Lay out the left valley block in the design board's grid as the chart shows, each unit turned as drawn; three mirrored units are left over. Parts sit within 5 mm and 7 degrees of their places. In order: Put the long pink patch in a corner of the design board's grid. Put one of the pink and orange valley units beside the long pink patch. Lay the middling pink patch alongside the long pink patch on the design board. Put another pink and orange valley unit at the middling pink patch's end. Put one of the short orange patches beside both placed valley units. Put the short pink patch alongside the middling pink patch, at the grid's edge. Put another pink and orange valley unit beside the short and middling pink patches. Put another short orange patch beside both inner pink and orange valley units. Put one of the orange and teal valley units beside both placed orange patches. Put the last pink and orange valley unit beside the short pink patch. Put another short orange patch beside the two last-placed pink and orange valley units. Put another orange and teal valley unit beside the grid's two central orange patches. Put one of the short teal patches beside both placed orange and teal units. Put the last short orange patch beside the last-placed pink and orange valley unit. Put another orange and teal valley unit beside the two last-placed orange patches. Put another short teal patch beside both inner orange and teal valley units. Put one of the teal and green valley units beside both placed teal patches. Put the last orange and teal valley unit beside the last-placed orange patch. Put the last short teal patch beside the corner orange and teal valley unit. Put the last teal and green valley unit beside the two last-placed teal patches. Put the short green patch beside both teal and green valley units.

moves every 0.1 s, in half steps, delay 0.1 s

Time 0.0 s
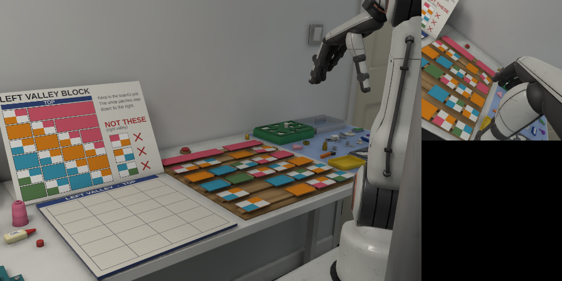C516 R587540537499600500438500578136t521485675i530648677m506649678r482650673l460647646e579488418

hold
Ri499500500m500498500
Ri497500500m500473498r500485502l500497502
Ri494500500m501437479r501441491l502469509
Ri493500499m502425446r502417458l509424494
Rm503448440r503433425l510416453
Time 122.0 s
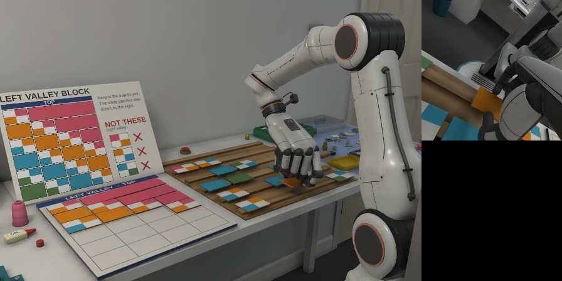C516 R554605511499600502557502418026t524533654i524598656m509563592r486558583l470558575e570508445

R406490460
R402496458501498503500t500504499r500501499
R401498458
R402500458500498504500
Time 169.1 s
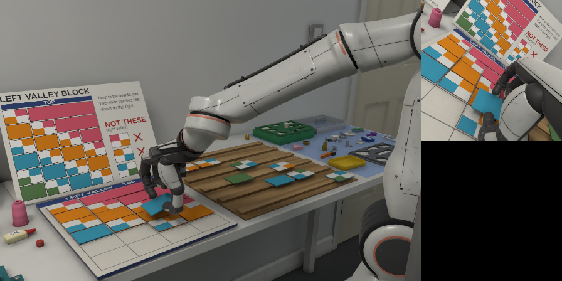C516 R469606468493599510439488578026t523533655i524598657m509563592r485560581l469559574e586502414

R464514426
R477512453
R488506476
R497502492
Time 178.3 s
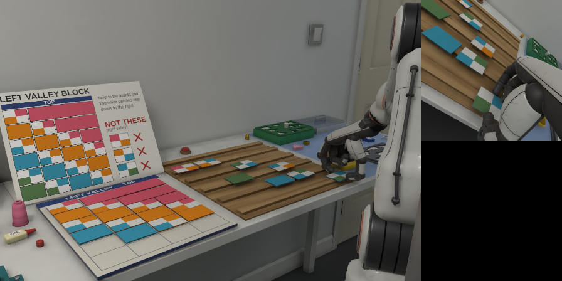C516 R597613542501600498440502580026t523532656i524598656m509562605r486557593l470555584e590504433

Rt500503501l501500496
R501502498t501505497i501495499m500500495r500500496l501501496
R501496498m500500495r500500496l501501496
R498488499t500504497r500500496
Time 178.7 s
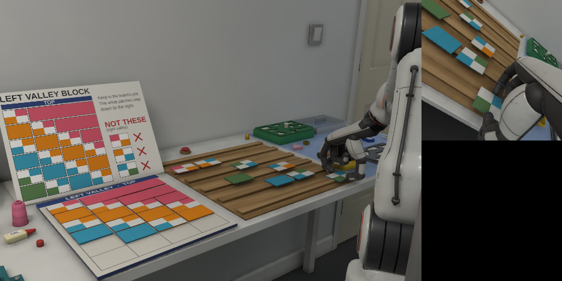C516 R597613542501600498440502580025t524533655i524598656m509562598r486557588l470556579e590504433

R493474497m500500496r499501496l500501497
R483466494m500500496r499501497l500501497
R461466485502500501500
R434472477m500501497r500502498l500501498
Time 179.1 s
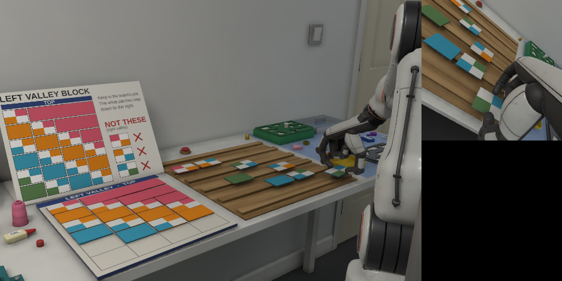C516 R593607541500600499440501580026t523532655i524598656m509561593r486557584l470558575e588503428

R413480469
R403488463502500501500
R400494460m500501500r499502499
R400496460
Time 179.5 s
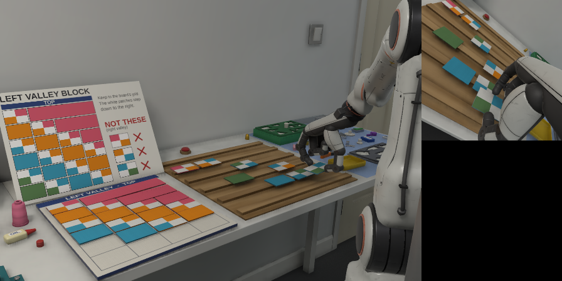C516 R573604533501600500440501580026t523532655i524597656m509563592r486560582l469558574e583502416

R401498458501500503500
R402500454503500503500
R403500452503498503500
R403498452502498505500
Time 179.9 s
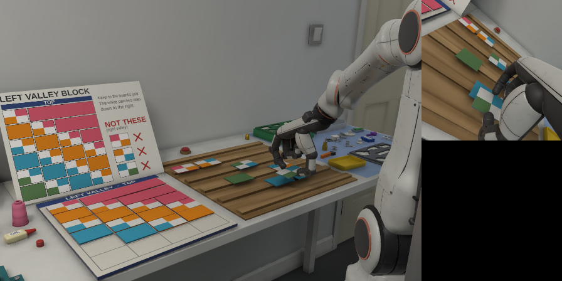C516 R552604523500600501440499580027t523532655i524597656m509563592r485560582l469558574e584502404

R403498452
R404498448503500503500
R407498447503498503500
R406498445502498505500
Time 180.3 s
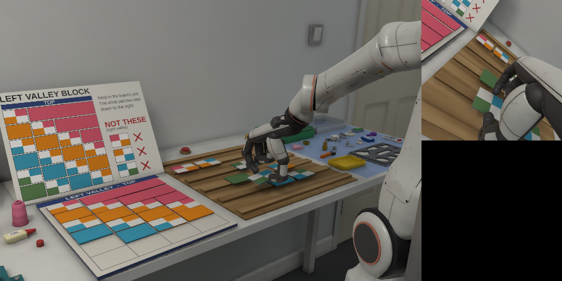C516 R532604512499600503440497580027t523532655i524597656m509563592r485560582l469558574e589504397

R406498445
R407500441502500505500
R408498439
R410498438500498504500
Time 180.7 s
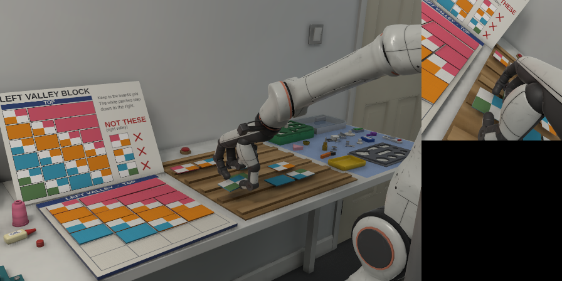C516 R512604500498600505440494580027t523532655i524597656m509563592r485560582l469558574e596504398

R410500438500498504500
R409502435500498504500
R411500432500498504500
R416500434500498504500
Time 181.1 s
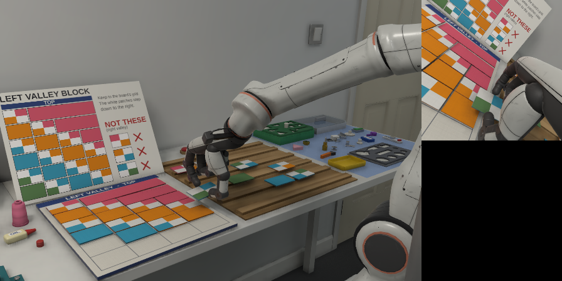C516 R493604486496600507439492579027t523532655i524597656m509563592r485560582l469558574e598503405

R417502432500500504500
R418502430
R419500431501498503500
R421502427
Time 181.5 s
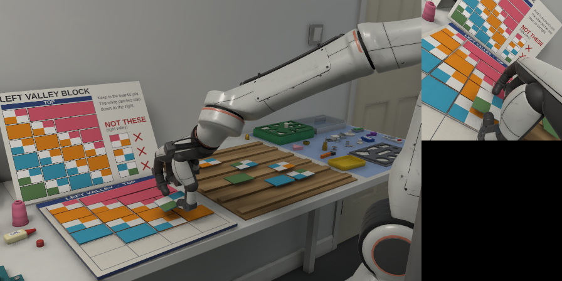C516 R475604471495599509440489579027t523532655i524597656m509563592r485560582l469558574e592502412

R423506426499498504500
R422510425
R425512427499500502500
R426514425501500503500
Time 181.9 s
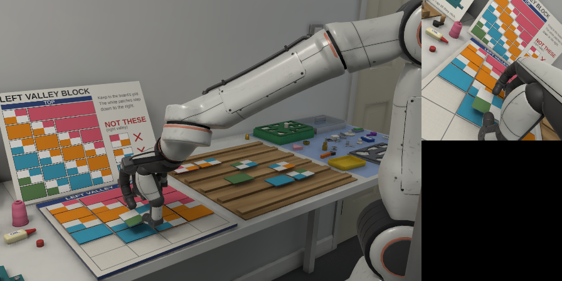C516 R458606455494599510440488579027t523532655i524597656m509563592r485560582l469558574e579502415

R437514431
R449514442
R467510462
R484506481
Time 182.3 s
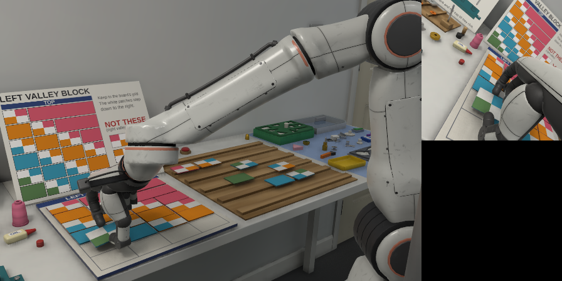C516 R446609442493599511440487579027t523532655i524597656m509563592r485560582l469558574e567503415

R496500494t501505499
R500498500499498502500
hold
hold
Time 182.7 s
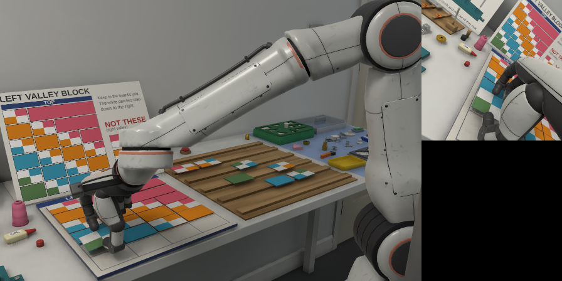C516 R445609441492599510439487578027t524532655i524597656m509563592r485560582l469558574e567503414

hold
hold
R504498501
R506498502
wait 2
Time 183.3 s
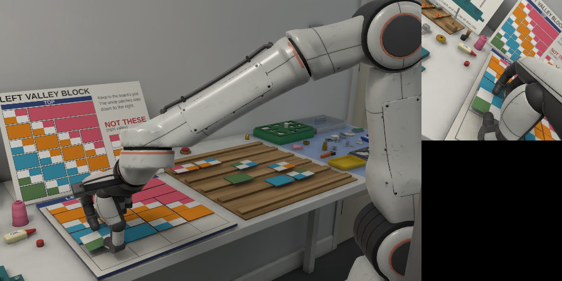C516 R446609441492599510439487578027t524532655i524597656m509563592r485560582l469558574e567503415

hold
R502502501
R499506502
R499508502
R502508501
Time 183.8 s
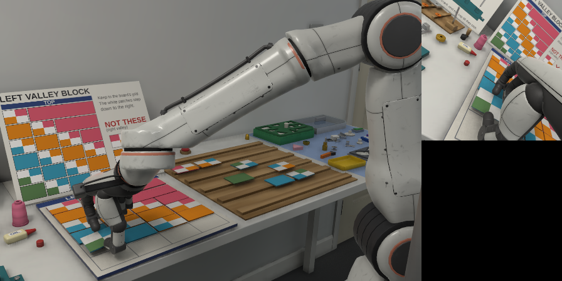C516 R446610442492599510439487578027t524532655i524597656m509563592r485560582l469558574e566503415

R502508501
R502508501
R502508501
R503506499t501504499i500496499
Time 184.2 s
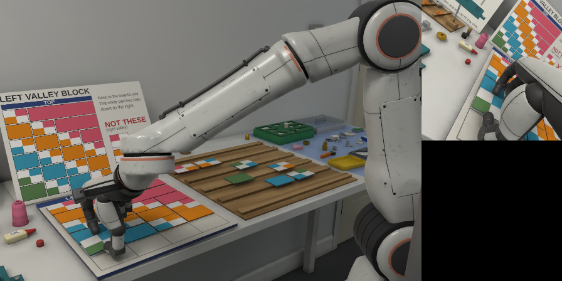C516 R446612442492599510439487578027t524533655i524597656m509563592r485560582l469558574e565503415

R503504499t500501500i500499500
Rt500499500i500501500
Rt500498500
Rt500497500i500502499
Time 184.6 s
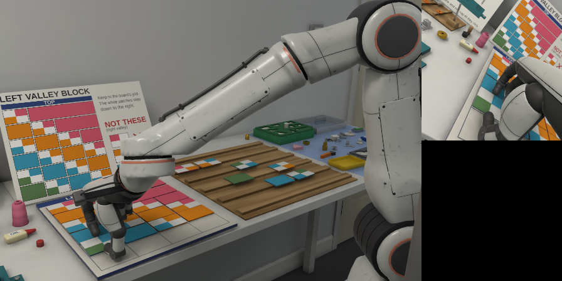C516 R446613441492599510439487578027t524533654i524598657m509563592r485560582l469558574e565503415

Rt500496502i500503500
Ri500502500
Rt499495502
Rt499495502
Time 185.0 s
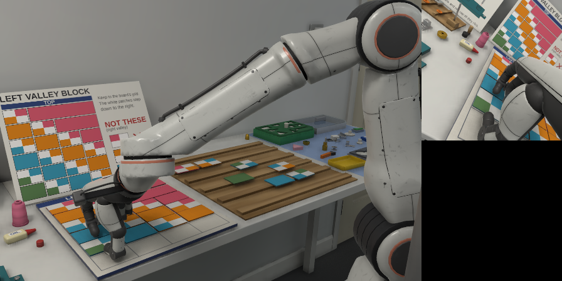C516 R446612441492599510439487578029t523531655i524601656m509563592r485560582l469558574e565503415

Rt499494502
R504502501r501500500l499500500
Rt500494502
hold
R504502500
R504496500t499495502r499500500l501500500
R504488500t499492506i499503505m500500501l501500501
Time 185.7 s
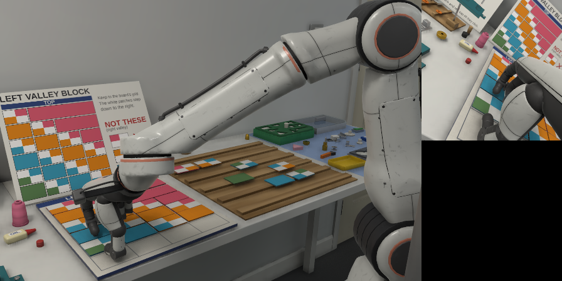C516 R446612442492599510439488578032t523529656i524601656m509563592r486560582l468558574e566503415

R504478506t499494506i498504506m500499506r499500504l501500503
R507468515500500500500t499498504m500498510r500501505l501498507
R517466539t499504501m500499509r500497508
R528468562498500499500t499506499m500500506r500499505l500500504
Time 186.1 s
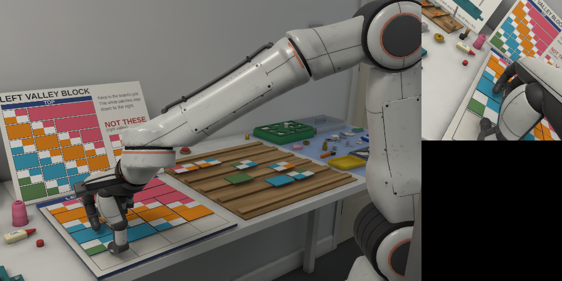C516 R447607444493599510439488578039t522523662i522605662m509561600r486561586l469557579e570503415

R537480583t500504499m500500504l501500502
R542490593498502499500r500500503l501500502
R545496596498502499500r500499502
R543496596r500499502l500499502
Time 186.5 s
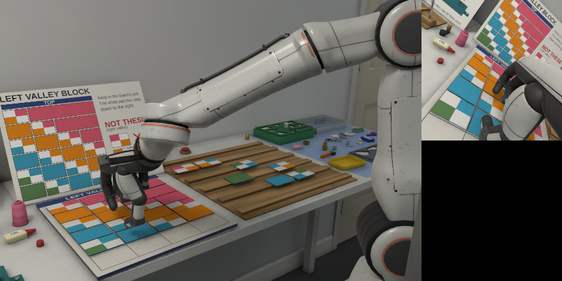C516 R454604462493599508439490579034t522528661i522605662m509561605r486559592l469557583e576502416

R545498596499502497500r500499501
R546498599499502497500r500499501l501499501
R544496598r500499501
R544498598499502497500
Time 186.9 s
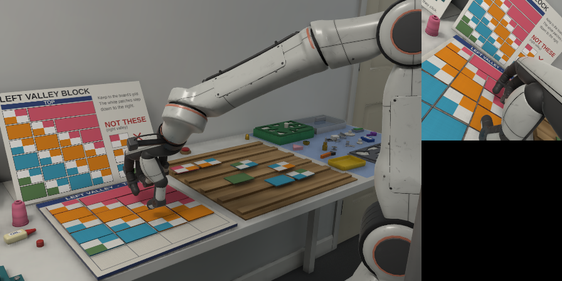C516 R463604483495600506439492579034t522528661i522605662m509561605r486557593l470555584e577502418

R544498598
R544498598499502497500
R544498598499502497500
R543498596
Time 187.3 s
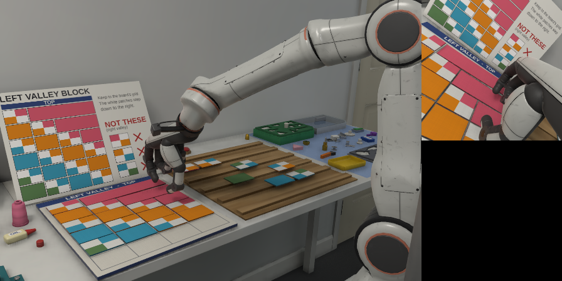C516 R472604504497600503440496580034t522528661i522605662m509561605r486557594l470555584e574502422

R546498599499500497500
R546498599499502497500
R546498599499502497500
R543500594
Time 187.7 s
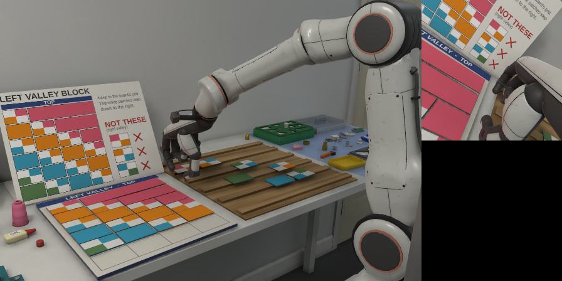C516 R481604525499600501440499580034t522528661i522605662m509561605r486557594l470555584e570504431

R545502596501502498500
R543504596501502498500
R545506596501502498500
R544508592501500498500
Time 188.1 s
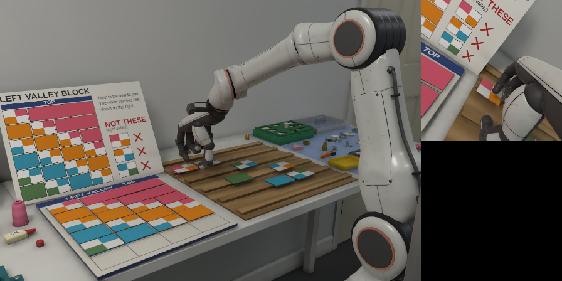C516 R490605546500600499440501580034t522528661i522605662m509561605r486557594l470555584e566508442

R541506584501500498500
R533506570500502500500
R522504545
R512502524
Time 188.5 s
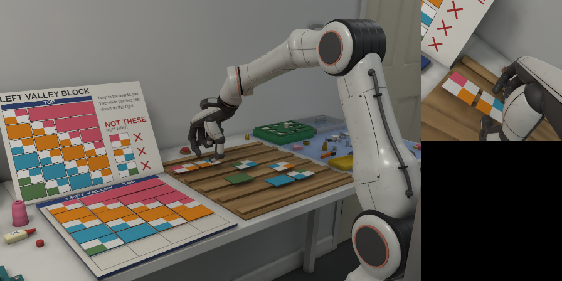C516 R498607563501600498441502580034t522528661i522605662m509561605r486557594l470555584e565512453

R503498508
hold
hold
hold
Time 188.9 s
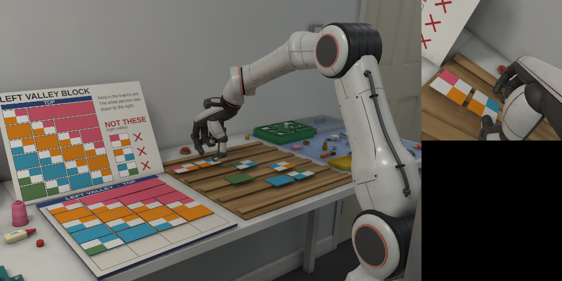C516 R498607565501600498441502581034t522528661i522605662m509561605r486557594l470555584e565513453

hold
R500498496
hold
hold
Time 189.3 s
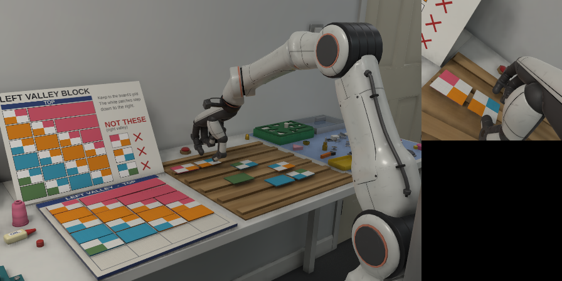C516 R498607565501600499441501581034t522528661i522605662m509561605r486557594l470555584e565512453

hold
R501510498
R501522498
R501524498
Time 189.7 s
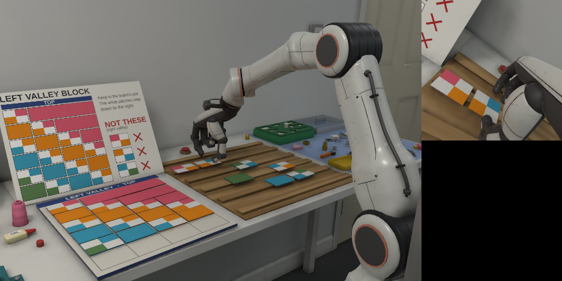C516 R498609564501600498441502581034t522528661i522605662m509561605r486557594l470555584e565513454

R501516498t501503495i501497495
R501510498t502505493i502495494
R500506500i501495496
R502506501t501503498i501496499
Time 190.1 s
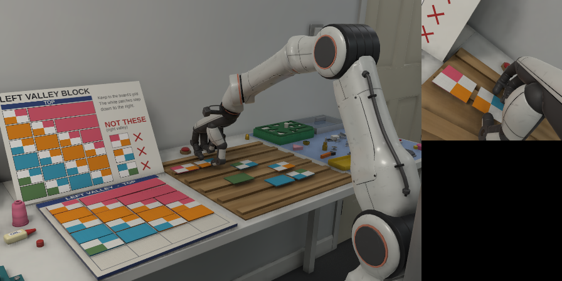C516 R498612564501600498441502581027t524533655i523600657m509561605r486557594l470555584e564513455

R503504499t500502500i501495500
R501502498t499498503i500499500
R501502498t499500502i500498499m500500499r500500499l500500499
Rt499503501i500497498m500500495r500500496l501500496
